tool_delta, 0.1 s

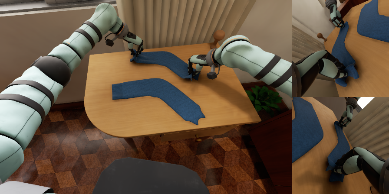R 187 466 379, -1 100 -1, -61 0 79, 0, tips 13 30 106, 18 42 105, 3 42 106. L -56 466 499, -1 100 0, -100 -1 -8, 1, tips 12 -27 106, 18 -40 105, 3 -42 106. Base. Camera 649, -2 87 49, 100 3 0

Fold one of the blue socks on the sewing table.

R515488476500500499501t502525490i498486494m501493495 L522506476501500498499t503475491i498513494m501506496 B500500500
